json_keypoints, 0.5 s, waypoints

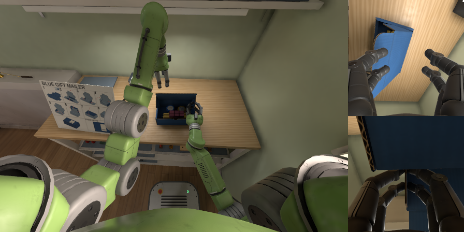R 562 -121 981, 100 -7 -5, 8 100 3, 0, tips 19 -7 147, 18 7 146, -18 7 146, -18 -7 146. L 588 63 1154, 18 3 -98, 95 25 18, 64, tips 18 40 147, 18 -40 147, -18 -39 147, -18 40 146. Base. Head 0 55. Camera 104 -1 1527, 57 0 -82, 0 -100 0
{"right": {"points": [442.2, -112.6, 987.1, 561.0, -131.4, 980.5, 562.5, -111.5, 981.2], "thumb": [18.5, -6.6, 146.7], "index": [18.4, 7.0, 146.4], "middle": [-18.4, 7.1, 146.1], "ring": [-18.4, -6.8, 146.0]}, "left": {"points": [567.1, 59.7, 1272.1, 628.3, 73.4, 1161.5, 548.5, 52.5, 1146.6], "thumb": [18.3, 40.1, 146.5], "index": [18.4, -39.7, 146.8], "middle": [-18.4, -39.5, 146.7], "ring": [-18.4, 39.5, 146.3]}, "base": [0.0, 0.0, 0.000], "head": [0.000, 0.962]}

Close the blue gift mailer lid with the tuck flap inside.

{"right": {"points": [443.1, -112.9, 985.5, 561.8, -131.7, 978.8, 563.3, -111.8, 979.5], "thumb": [18.6, 6.2, 140.1], "index": [18.4, -7.7, 139.8], "middle": [-18.4, -8.1, 138.7], "ring": [-18.4, 8.5, 138.4]}, "left": {"points": [585.6, -39.1, 1257.2, 634.1, -39.3, 1139.6, 550.1, -40.0, 1135.1], "thumb": [18.3, 40.3, 146.4], "index": [18.4, -39.8, 146.8], "middle": [-18.4, -39.8, 146.7], "ring": [-18.4, 38.9, 146.3]}, "base": [-0.1, 0.3, 0.000]}
